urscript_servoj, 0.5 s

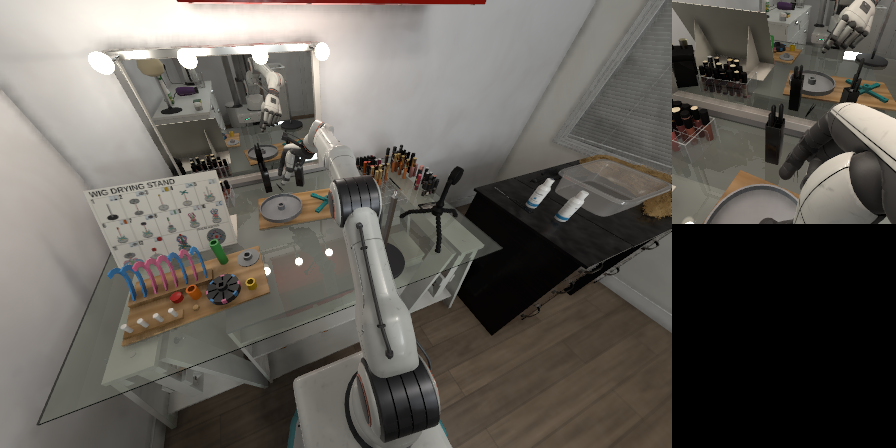R joints 7 52 47 23 58 -30, 902 58 181, 0 50 -87, 100 1 0, 31, tips 21 30 176, 21 103 178, 9 62 106, -14 57 94, -30 55 84. Torso joints 397. Base. Camera 20 128 712, 68 -25 -69, -34 -94 0
servoj([0.1261, 0.8989, 0.8219, 0.3972, 1.0166, -0.5243])
rq_move(196)
set_thumb([0.021, 0.030, 0.176])
set_index([0.021, 0.103, 0.178])
set_middle([0.009, 0.062, 0.106])
set_ring([-0.014, 0.057, 0.094])
set_little([-0.030, 0.055, 0.084])
set_torso([0.397])
set_base([0.000, 0.000, 0.0000])

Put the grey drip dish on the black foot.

servoj([0.1267, 0.9110, 0.8842, 0.4610, 0.9449, -0.5657])
set_little([-0.029, 0.055, 0.084])
set_base([0.000, 0.000, -0.0006])
